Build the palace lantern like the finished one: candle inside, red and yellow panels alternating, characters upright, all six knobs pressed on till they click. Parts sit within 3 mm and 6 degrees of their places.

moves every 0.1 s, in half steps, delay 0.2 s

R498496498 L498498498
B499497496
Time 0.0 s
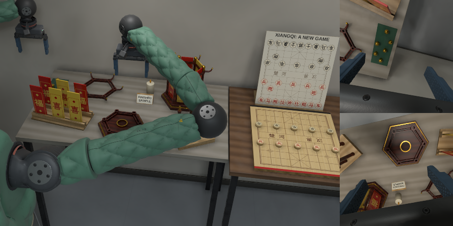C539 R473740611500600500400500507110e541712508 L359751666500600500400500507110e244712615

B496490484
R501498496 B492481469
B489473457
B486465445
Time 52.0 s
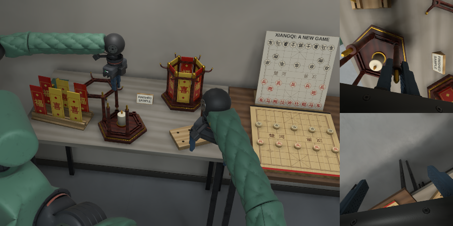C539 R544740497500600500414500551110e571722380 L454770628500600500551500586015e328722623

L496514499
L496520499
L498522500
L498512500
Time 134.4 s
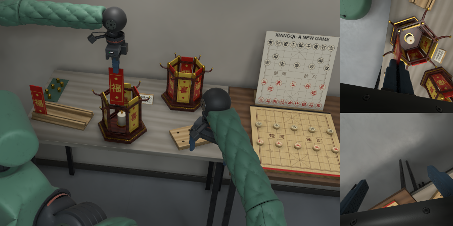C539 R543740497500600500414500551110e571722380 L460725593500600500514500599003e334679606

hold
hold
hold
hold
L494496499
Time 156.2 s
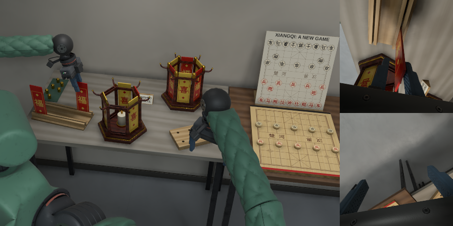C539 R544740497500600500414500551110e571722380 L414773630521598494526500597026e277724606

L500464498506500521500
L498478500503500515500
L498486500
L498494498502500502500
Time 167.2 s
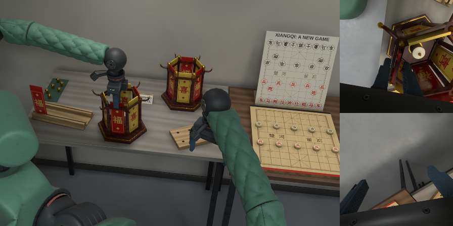C539 R544740497500600500414500551110e571722380 L459765593500600500514500599022e335696615

L451434516500502500504e455484490
L423450525500502500500e431496490
L407474530500504500500e412514493
L403494532500504500500e412526493
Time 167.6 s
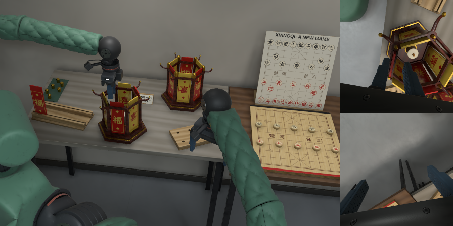C539 R544740497500600500414500551110e571722380 L452753595500600500515500599026e328693613

L403496532500504500500e410530490
L403498532500504500500e413532487
L401500531500504502500e414534483
L401498531500504502500e414538481
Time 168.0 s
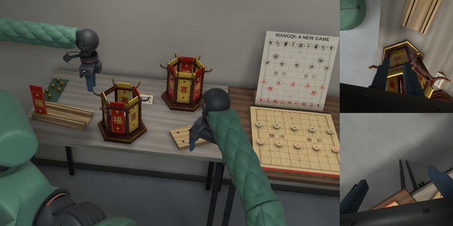C539 R543740497500600500414500551110e571722380 L431752603501600500518500598026e307697610

L401498531502504500500e415538477
L401498531502504500500e417538473
L401500531500504500500e420540470
L401500531500504502500e424542468
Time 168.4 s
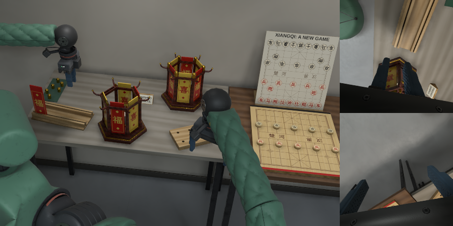C539 R544740497500600500414500551110e571722380 L409752610501600500521500598026e285705605

L403498532500504502500e431544468
L403500532500504500500e429546463
L401506531500504500500e430546459
L410524529
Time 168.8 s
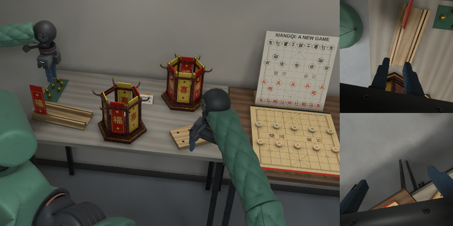C539 R544740497500600500414500551110e571722380 L387752617500600500524500597026e266715597

L424542525500502502500
L455544514
L483536503502502500500
L498520498
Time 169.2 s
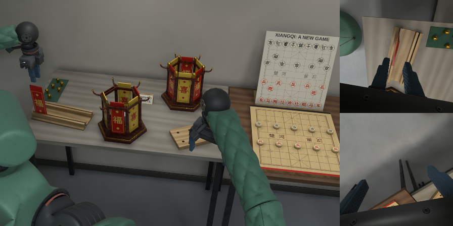C539 R543740497500600500414500551110e571722380 L369759623500600499526501597026e252726588

L500506498
hold
hold
hold
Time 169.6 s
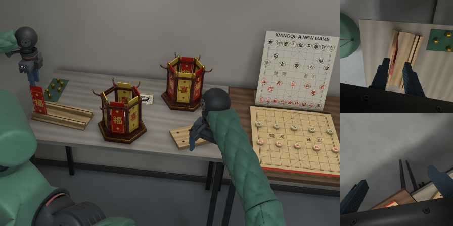C539 R543740497500600500414500551110e571722380 L369764624500600500527500596026e250729587

hold
hold
L500498498
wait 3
L502510498
L505522497500498500500
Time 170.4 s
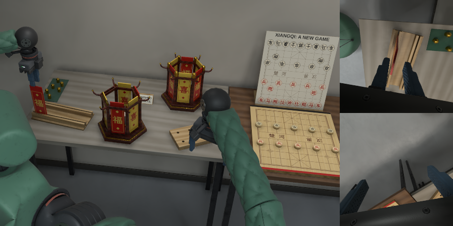C539 R543740497500600500414500551110e571722380 L369764624500600500527500596026e250729587

L505528497
L500526498
L498516500
hold
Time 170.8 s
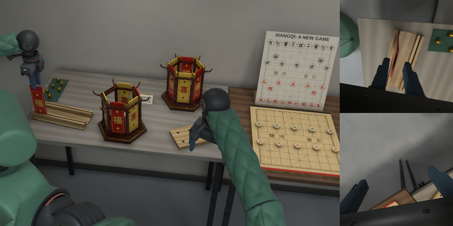C539 R543740497500600500414500551110e571722380 L370768623500600500526500597026e250730587

hold
L500496498500500500474
hold
L498498498
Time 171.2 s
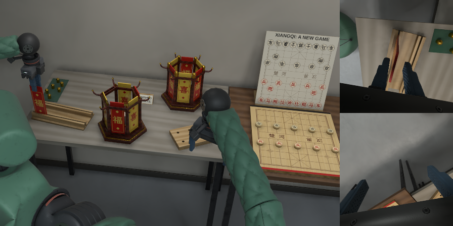C539 R543740497500600500414500551110e571722380 L370770623500600500526500597026e250731587

hold
hold
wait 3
L498480498e506486503
L498460498
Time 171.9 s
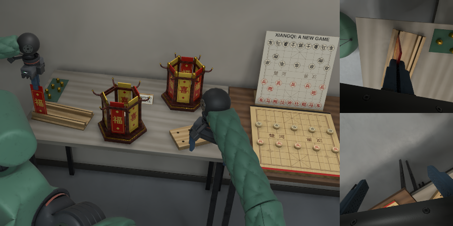C539 R543740497500600500414500551110e571722380 L370770623500600500526500597003e250731587

L500442500
L504428499500498500500
L517414497500494500500
L533406498500486500500e544448526
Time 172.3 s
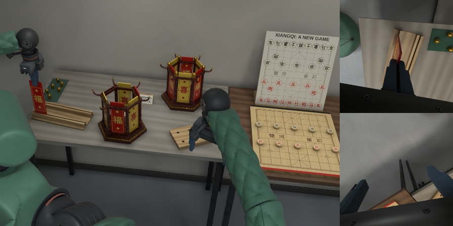C539 R543740497500600500414500551110e571722380 L370763623500600500526500597003e250728587

L553414497500476500500e558432530
L572426496500470500500
L582442496500466500500
L584454494500464500500
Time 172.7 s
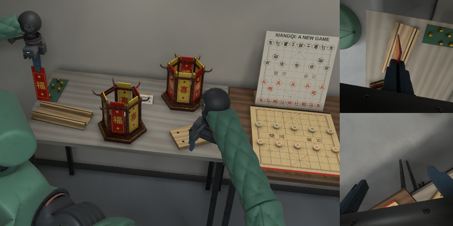C539 R543740497500600500414500551110e571722380 L377745623500600500515500599003e258718591

L582462494502464500500
L582462496502464498500e579444526
L582462496500464498500e579442522
L582462494500464498500e582448520
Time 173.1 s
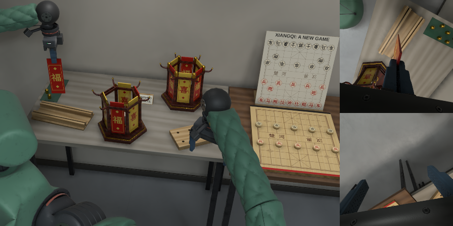C539 R544740497500600500414500551110e571722380 L396734622499600500488500599003e274705599

L582464496500464498500e584452519
L580462498500464500500e585454515
L582460498500464500500e587452511
L582462496500464498500e588454507
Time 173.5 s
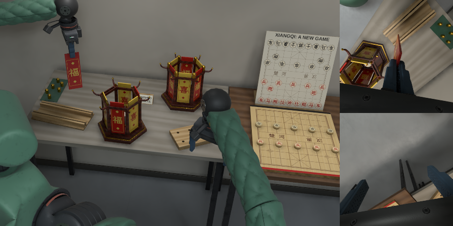C539 R544740497500600500414500551110e571722380 L415726622500600500461500592003e291693602

L580466496500464498500e586458505
L578474495500464500500
L576496497502466500500
L567520498502470498500
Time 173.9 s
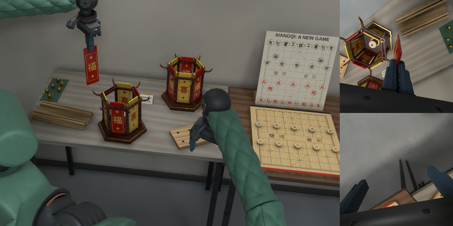C539 R544740497500600500414500551110e571722380 L434718621500600500437500577003e309682603

L541534499500480498500e547500510
L512534500e521508508
L498522498
L494508497
